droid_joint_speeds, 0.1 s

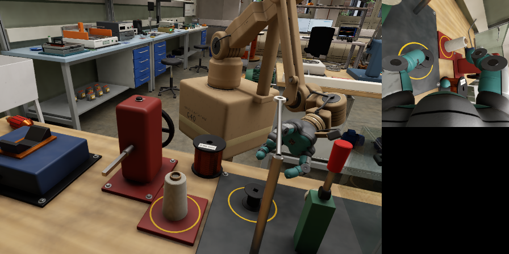R joints -80 54 154 -67 82 147, 327 526 146, 92 -3 -38, 17 -87 46, 80, tips 0 -50 120, 44 25 120, -44 25 120. Torso joints 170. Camera 784 804 459, -52 -73 -45, -82 56 5

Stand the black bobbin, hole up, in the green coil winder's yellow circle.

[-0.01, -0.04, -0.01, 0.00, 0.01, 0.00, 0.39, 0.000, 0.000, 0.000, 0.000, 0.000, 0.000, 0.000, 0.000, 0.000, 0.000]
